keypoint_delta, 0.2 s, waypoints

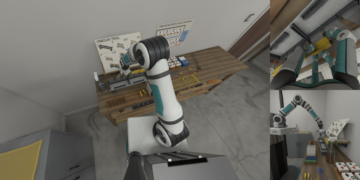R -105 717 631, -12 95 29, -30 -32 90, 17, tips 0 -10 147, 58 -19 147, 11 16 149, -11 17 149, -58 -19 147. Base. Head -5 58. Camera 892, 0 85 53, 100 0 0

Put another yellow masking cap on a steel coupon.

R500500500502501495498498505t500496500i500500500m503501500r496500500l500500501
